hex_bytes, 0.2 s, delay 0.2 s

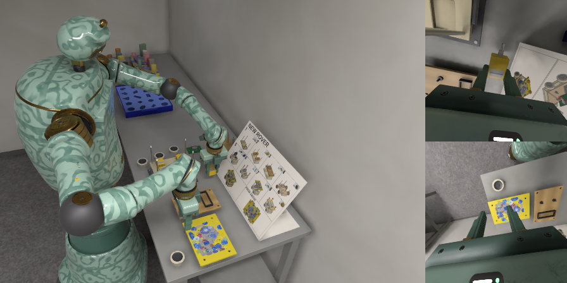R -40 784 640, 1 100 -1, -39 1 92, 45. L 53 930 1039, -1 100 4, 91 0 40, 33. Base. Camera 1008, 4 59 80, 100 -6 0

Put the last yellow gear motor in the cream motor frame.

80080080080080080097C8627766947F37D2BA0D1F800800800
